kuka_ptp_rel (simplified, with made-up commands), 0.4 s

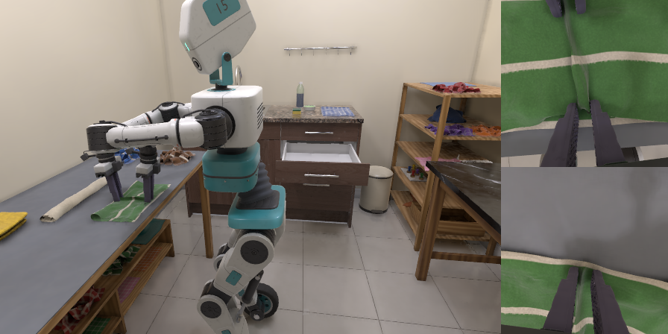R joints 85 -5 -105 41 -79 81 43, 547 0 795, -10 0 -99, 4 -100 0, 18. L joints 88 12 -106 101 76 -74 95, 411 -6 795, 14 -1 -99, 4 -100 1, 17. Torso joints 327. Base. Camera -192 1058 1351, 14 -93 -35, -99 -15 -2

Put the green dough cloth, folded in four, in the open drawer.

R: PTP_REL {A1 0.05, A2 0.09, A3 -0.04, A4 0.28, A5 -0.08, A6 -0.09, A7 0.21}
R: GRIP(9.9)
L: PTP_REL {A1 -0.01, A2 0.05, A3 -0.01, A4 0.13, A5 -0.15, A6 0.01, A7 0.36}
L: GRIP(10.1)
